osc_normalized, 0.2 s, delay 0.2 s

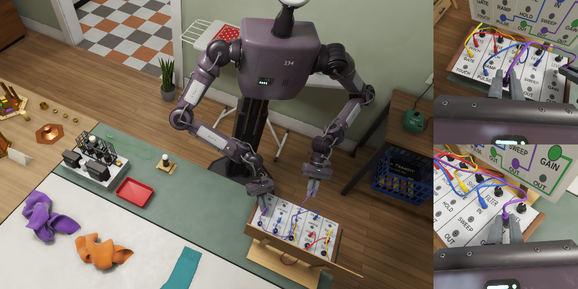R 487 9 108, 72 27 -64, 35 -94 0, 10. L 454 192 197, 71 -12 -69, -17 -99 0, 10. Base. Camera 1021 -272 1277, -59 5 -80, 0 100 7

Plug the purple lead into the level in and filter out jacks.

[-0.001, -0.002, -0.031, 0.000, 0.000, 0.000, 1.00, 0.000, 0.000, 0.000, 0.000, 0.000, 0.000, 1.00, 0.000, 0.000, 0.000]
